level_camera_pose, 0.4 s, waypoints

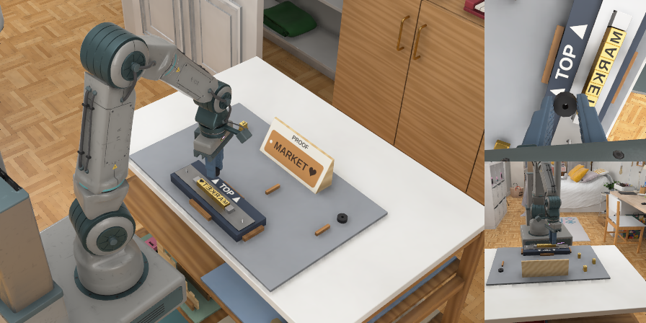R -65 1133 1264, 0 100 0, -47 0 -88, 24. Camera 1218, 0 66 75, 100 0 0
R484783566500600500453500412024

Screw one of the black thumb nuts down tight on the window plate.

R497784540501600500521500402000
